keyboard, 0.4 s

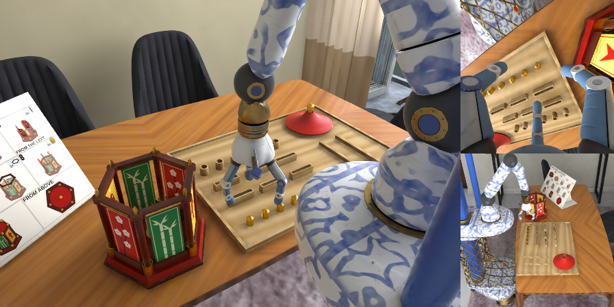R 39 510 601, 0 100 0, -88 0 48, 94, tips 0 -62 147, 45 26 147, -45 26 147. Base. Camera 1366, -1 57 82, 100 1 0

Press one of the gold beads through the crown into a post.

> a1 f50 x34 thumb 0 13 0 index -13 -7 0 middle 12 -7 0
